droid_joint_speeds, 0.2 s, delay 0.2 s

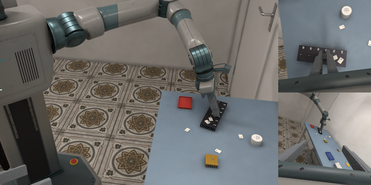R joints 50 29 -17 94 -67 86 -71, 614 -101 265, -9 97 -23, 88 18 43, 128. L joints -31 97 17 110 71 -66 -110, 513 632 37, 27 23 -94, 66 -75 0, 13. Torso joints 619. Camera 1089 -144 792, -67 46 -58, 57 82 0

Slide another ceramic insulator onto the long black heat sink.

[0.00, 0.00, 0.00, 0.00, 0.00, 0.00, 0.00, 0.00, 0.00, 0.00, 0.00, 0.00, 0.00, 0.00, 0.00, 0.78, 0.000]
